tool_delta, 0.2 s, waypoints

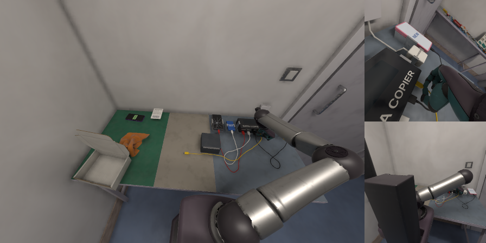R 546 691 499, -7 100 4, 99 8 -11, 0, tips 16 39 107, 19 52 109, 7 45 63, -10 43 56, -22 42 51. Base. Camera 729, 0 73 68, 100 0 0

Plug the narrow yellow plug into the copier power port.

R506499500500500500500t506526479i507475477m500500500r500500500l500500500 B500500500
